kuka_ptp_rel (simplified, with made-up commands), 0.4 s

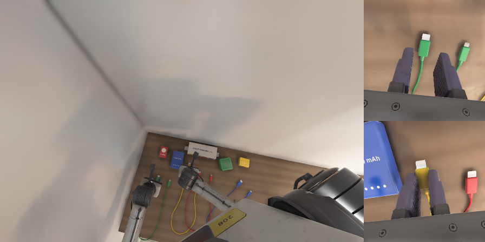R joints -24 -2 -30 103 -31 -77 72, 229 -82 44, 24 -20 -95, -65 -76 0, 15. L joints -15 22 -37 110 10 -67 -7, 257 111 59, 21 -23 -95, -74 -68 0, 31. Torso joints 573. Base. Head -29 69. Camera 209 -27 896, 32 -17 -93, -48 -88 0

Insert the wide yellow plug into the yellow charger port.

R: PTP_REL {A1 2.84, A2 1.15, A3 2.74, A4 -1.73, A5 3.34, A6 0.82, A7 -2.04}
R: GRIP(0.1)
L: PTP_REL {A1 0.05, A2 -0.05, A3 -0.01, A4 -0.03, A5 -0.01, A6 -0.01, A7 0.00}
